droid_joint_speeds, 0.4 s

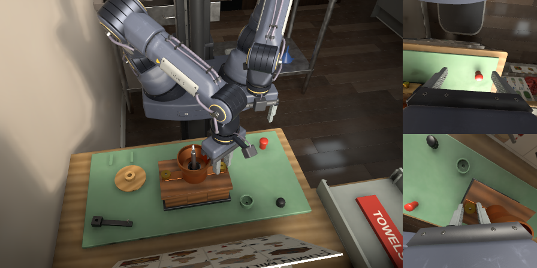R joints -15 47 17 79 -33 69 -168, 512 -19 108, 0 -1 -100, 52 -85 1, 30. L joints -46 20 -26 120 -13 50 29, 351 114 104, 0 0 -100, 1 100 0, 105. Torso joints 512. Base. Camera 977 -151 758, -67 11 -74, 17 99 0

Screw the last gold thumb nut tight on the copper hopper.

[-0.05, 0.00, -0.09, -0.01, 0.07, -0.01, 0.19, 1.00, 0.00, 0.00, 0.00, 0.00, 0.00, 0.00, 0.00, 0.04, 0.000, 0.000, 0.000, 0.000]
